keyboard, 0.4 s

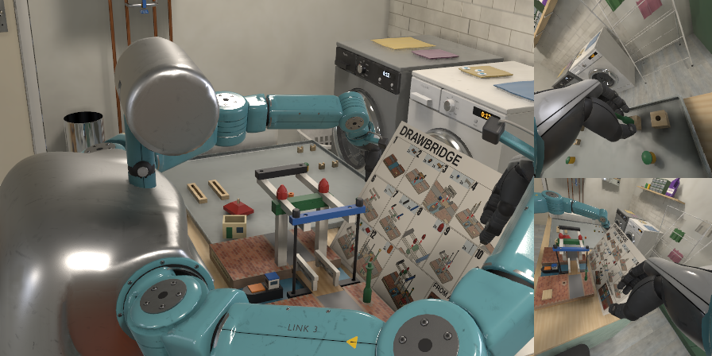R 287 380 745, -35 93 15, 39 0 92, 32, tips 15 23 124, 21 70 125, 4 70 125. L 265 624 1444, 0 100 0, -63 0 -78, 25, tips 15 -27 124, 21 -66 125, 4 -67 125. Base. Camera 673, 0 39 92, 100 -1 0

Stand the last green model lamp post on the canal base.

R> x1 L> f1 x8 thumb 0 -3 0 index 0 4 0 middle 0 5 0
